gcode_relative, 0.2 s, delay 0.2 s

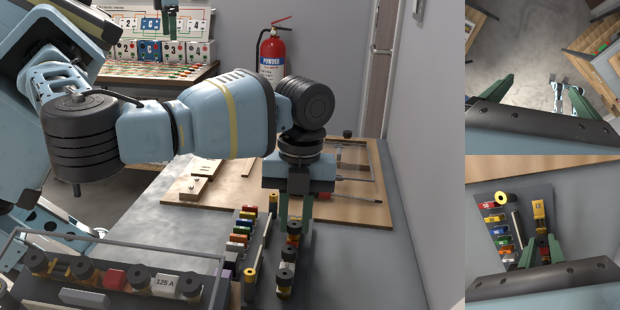R 428 -577 863, -1 0 -100, 90 -43 -1, 24. L 418 369 1046, 0 0 -100, 0 -100 0, 110. Base. Camera 128 -1147 1255, 29 87 -39, 95 -32 0

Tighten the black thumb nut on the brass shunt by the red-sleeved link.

T1 G91 G1 X-0.4 Y0.1 Z-0.1 A0.0 B-0.2 C-23.7 S20.1
